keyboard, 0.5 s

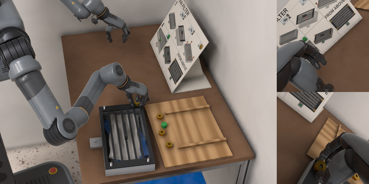R -14 1245 1349, -1 100 1, 98 1 20, 15, tips 14 28 123, 25 61 125, 6 56 124, -13 42 57. L -110 1152 1692, -2 100 1, -99 -2 -11, 46, tips 17 -16 124, 26 -78 125, 6 -78 125, -15 -78 121. Base. Camera 1307, -1 66 75, 100 1 0

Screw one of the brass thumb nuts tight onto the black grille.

R> d2 s5 i1 e56 x15 thumb 1 0 -1 ring 0 1 -1 B 0 0 0.1
